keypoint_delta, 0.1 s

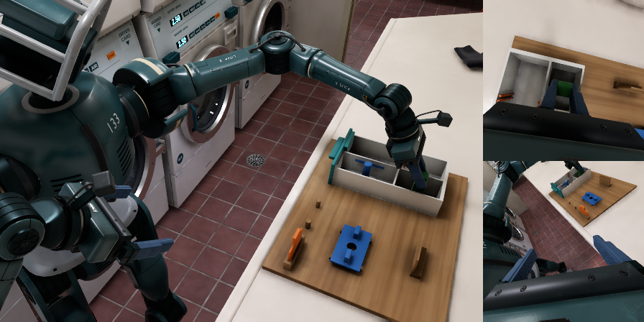R -147 517 462, 55 59 59, 64 16 -75, 110. L 422 697 747, 46 86 -23, -44 0 -90, 23. Base. Camera 1823, 1 65 76, 100 -1 0

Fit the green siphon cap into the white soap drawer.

L500506500510500520490500480 B500500500
